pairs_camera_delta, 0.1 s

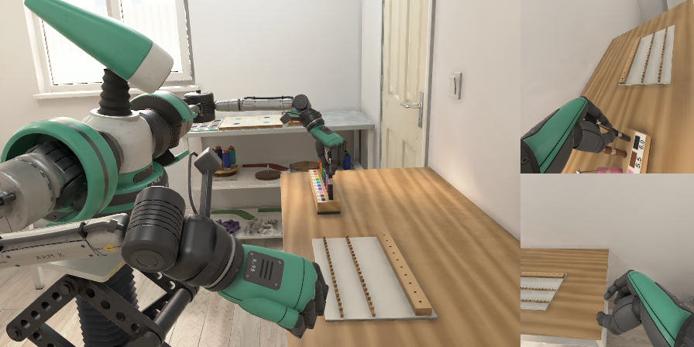R 43 159 565, 20 59 78, 96 3 -27, 13, tips 15 27 124, 15 67 126, 6 44 74, -10 41 66, -21 39 60. L 210 -10 1388, 10 96 24, -69 -11 71, 0, tips 15 -40 124, 16 -58 126, 7 -44 69, -10 -42 61, -22 -40 55. Base. Camera 522, -5 -96 -28

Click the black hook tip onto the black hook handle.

R: position x=+2 y=+0 z=+1 rotation rx=-0.1 ry=+0.0 rz=+0.1 grip=+1 thumb thumb_x=+0 thumb_y=+0 thumb_z=+0 index index_x=-1 index_y=+0 index_z=+0 middle middle_x=+0 middle_y=+0 middle_z=+0 ring ring_x=+0 ring_y=+0 ring_z=+0 little little_x=+0 little_y=+0 little_z=+0 | L: position x=-1 y=+11 z=+6 rotation rx=-0.4 ry=+0.6 rz=+0.0 thumb thumb_x=+0 thumb_y=-6 thumb_z=-2 index index_x=+1 index_y=+7 index_z=-2 middle middle_x=+0 middle_y=+0 middle_z=+0 ring ring_x=+0 ring_y=+0 ring_z=+0 little little_x=+1 little_y=+0 little_z=+0 | base forward=+0 left=+0 turn_left=+0.0
